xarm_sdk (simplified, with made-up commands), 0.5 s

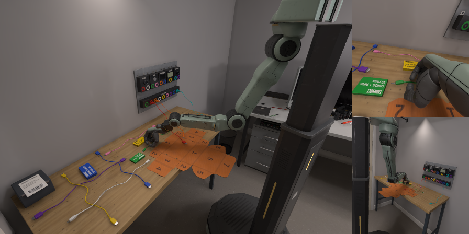R 498 517 20, -6 44 -90, 99 12 0, 3, tips 22 40 128, 24 72 130, 8 53 89, -13 48 79. Base. Camera -363 879 689, 74 -50 -45, -56 -83 0
arm.set_servo_cartesian([498.4, 516.9, 19.9, -179.8, -26.4, 96.6])
arm.set_gripper_position(23)
arm.move_thumb(22.3, 39.8, 128.0)
arm.move_index(24.1, 71.5, 129.8)
arm.move_middle(7.6, 52.5, 89.1)
arm.move_ring(-13.1, 48.5, 79.4)
base.move(0.0, 0.0, 0.0)

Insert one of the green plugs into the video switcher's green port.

arm.set_servo_cartesian([501.5, 531.5, 13.0, -179.8, -26.5, 118.0])
arm.set_gripper_position(27)
arm.move_thumb(22.3, 39.8, 129.0)
arm.move_index(24.1, 72.7, 130.9)
arm.move_middle(7.7, 52.5, 89.9)
arm.move_ring(-13.2, 48.5, 80.2)
base.move(0.2, 0.0, 0.0)
